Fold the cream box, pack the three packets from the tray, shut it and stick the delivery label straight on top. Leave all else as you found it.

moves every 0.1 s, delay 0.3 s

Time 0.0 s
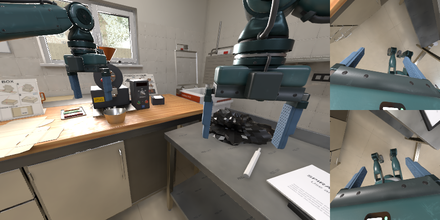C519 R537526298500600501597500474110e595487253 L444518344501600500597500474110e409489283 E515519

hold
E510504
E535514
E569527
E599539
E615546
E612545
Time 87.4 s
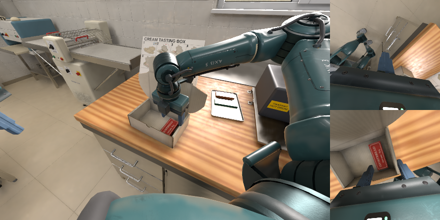C542 R509578333511598517580501441066e577511327 L402561304519598508509490599000e375516227 E475541

R544493482494518504500
R543495491495519504500
R542497501497520503500
R541499510498520501500
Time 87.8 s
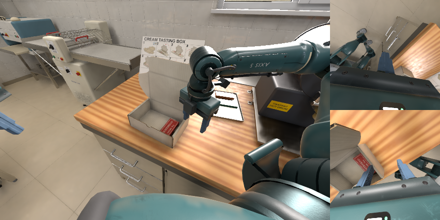C542 R530574323504600506560502420066e600517316 L402561304519598508509490599000e375516227 E475541

R541500516499519499500
R540500520500519499500
R540501523500520499500
R539502529500519498500
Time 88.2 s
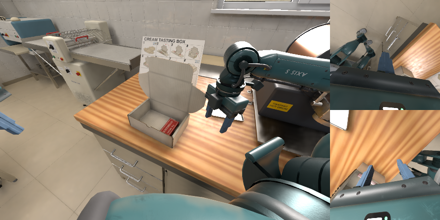C542 R546573323501600501538501408066e616529301 L402561304519598508509490599000e375516227 E475541

R537504536500518496500
R531506544500515494500
R526508550500512493500
R522509553500510492500
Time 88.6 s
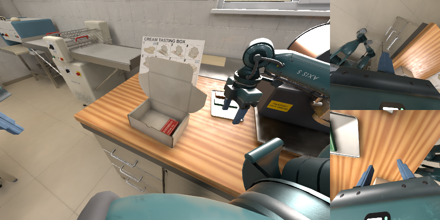C542 R565574334502600500508499400066e622536292 L402561304519598508509490599000e375516227 E475541

R521510553500509492500e481481528
R521510554500509492500e478479529
R521509554501509493500
R520509552501509493500
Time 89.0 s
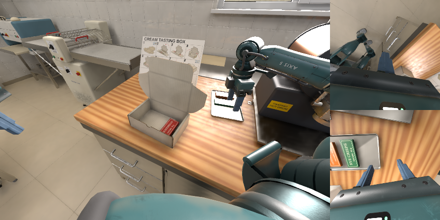C542 R576577355511599497489498401066e618532298 L402561304519598508509490599000e375516227 E475541

R519511549501508493500
R516518539501505495500
R512522527501503497500
R507516514
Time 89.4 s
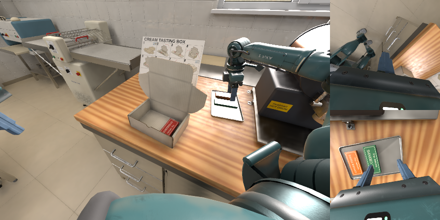C542 R585581377520598494475499403066e608525311 L402561304519598508509490599000e375516227 E475541

R502506506
hold
hold
R500515502500499500497
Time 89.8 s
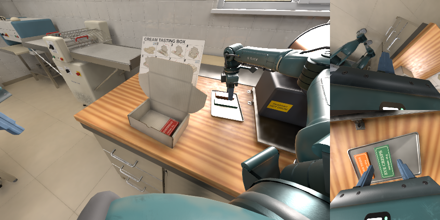C542 R589587386523597493471500404066e599525319 L402561304519598508509490599000e375516227 E475541

R501528504
R501529503
R500522502
R500517500
